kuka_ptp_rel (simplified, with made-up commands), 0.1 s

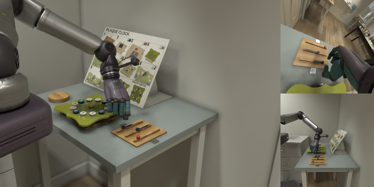R joints -52 73 -63 103 -145 -59 -82, 446 -53 51, 0 0 -100, -49 -87 0, 13, tips 17 27 106, 18 66 108, 6 44 74, -10 40 66, -21 40 59. Torso joints 712. Base. Camera -263 -646 507, 75 55 -37, 59 -81 2

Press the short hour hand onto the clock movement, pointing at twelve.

PTP_REL {A1 0.38, A2 0.07, A3 0.62, A4 0.12, A5 0.27, A6 0.92, A7 -0.75}
GRIP(12.9)
